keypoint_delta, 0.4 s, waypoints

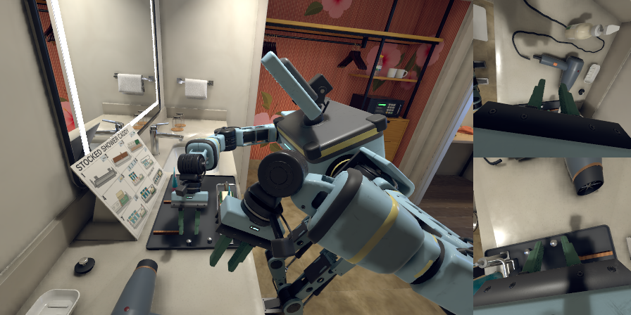R -109 504 532, 4 89 -46, -100 0 -9, 36. L 5 347 293, -40 91 -7, -91 -41 -9, 28. Base. Camera 567, 3 41 91, 100 -8 0

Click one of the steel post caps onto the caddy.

R500541500 L500500500 B500500500
